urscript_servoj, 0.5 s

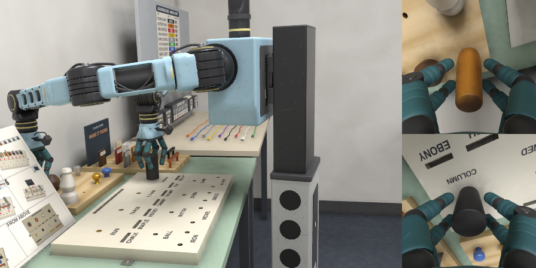R joints 88 17 -104 108 -96 77 -167, 357 8 886, -1 0 -100, 18 98 0, 41, tips 19 -28 131, 19 29 131, -19 29 131, -19 -29 131. L joints 84 30 -95 52 -89 81 103, 611 266 896, -1 0 -100, 15 99 0, 40, tips 19 28 131, 19 -29 131, -19 -28 131, -19 28 131. Torso joints 706. Base. Camera -294 1181 1238, 37 -91 -19, -93 -37 -4
servoj([1.5341, 0.2984, -1.8065, 1.8924, -1.6764, 1.3456, -2.9212]) # right
rq_move(162) # right
set_thumb([0.019, -0.028, 0.131]) # right
set_index([0.019, 0.029, 0.131]) # right
set_middle([-0.019, 0.029, 0.131]) # right
set_ring([-0.019, -0.029, 0.131]) # right
servoj([1.4697, 0.5252, -1.6523, 0.8995, -1.5564, 1.4174, 1.7970]) # left
rq_move(163) # left
set_thumb([0.019, 0.028, 0.131]) # left
set_index([0.019, -0.029, 0.131]) # left
set_middle([-0.019, -0.028, 0.131]) # left
set_ring([-0.019, 0.028, 0.131]) # left
set_torso([0.706])
set_base([0.000, 0.000, 0.0000])

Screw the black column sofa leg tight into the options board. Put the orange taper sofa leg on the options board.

servoj([1.5316, 0.2991, -1.8092, 1.8915, -1.6814, 1.3420, -2.9216]) # right
servoj([1.4501, 0.5227, -1.6552, 0.8932, -1.5623, 1.3939, 1.7946]) # left
rq_move(164) # left
set_thumb([0.018, 0.028, 0.130]) # left
set_index([0.019, -0.028, 0.131]) # left
set_ring([-0.019, 0.029, 0.131]) # left
set_base([0.000, 0.000, -0.0001])
